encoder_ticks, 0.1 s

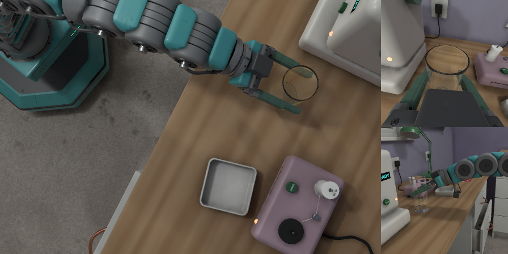R joints -14 8 -3 14 8 12 -3, 776 257 849, 85 30 -42, 34 -94 0, 62. Torso joints 106. Camera 698 30 1608, -5 6 -100, 77 63 0
1887,2138,2013,2202,2143,2187,2014,62,106

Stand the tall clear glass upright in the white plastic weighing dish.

1889,2139,2013,2198,2142,2192,2016,48,106
